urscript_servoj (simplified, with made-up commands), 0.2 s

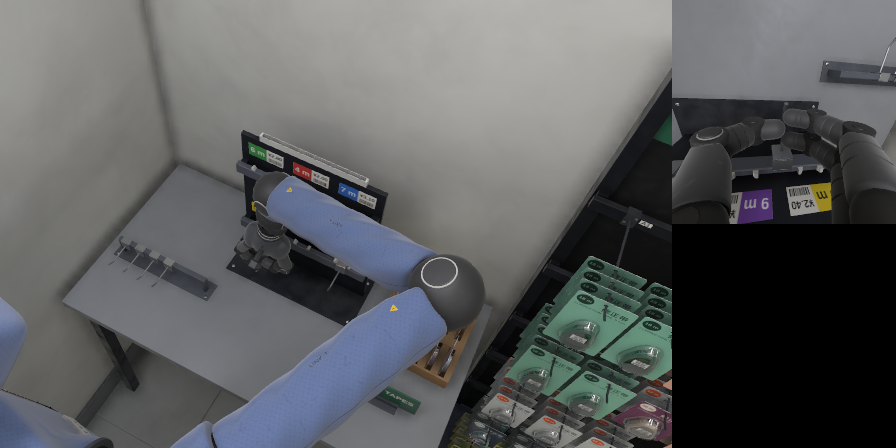R joints 109 30 -117 112 -59 7 80, 717 -62 176, 6 16 -99, -2 99 16, 0, tips 0 -10 159, 15 8 160, -15 8 160. Torso joints 630. Base. Camera 31 -493 1533, 53 20 -82, 45 -89 8
servoj([1.8999, 0.5322, -2.0397, 1.9593, -1.0275, 0.1181, 1.3957])
rq_move(255)
set_thumb([0.000, -0.010, 0.159])
set_index([0.015, 0.008, 0.160])
set_middle([-0.015, 0.008, 0.160])
set_torso([0.630])
set_base([0.000, 0.000, 0.0000])

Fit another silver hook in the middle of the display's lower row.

servoj([1.9232, 0.5666, -2.0597, 1.9266, -1.0502, 0.1448, 1.3322])
set_thumb([0.000, 0.000, 0.153])
set_index([0.015, 0.000, 0.155])
set_middle([-0.015, 0.001, 0.156])
set_torso([0.631])
set_base([0.000, 0.000, 0.0003])
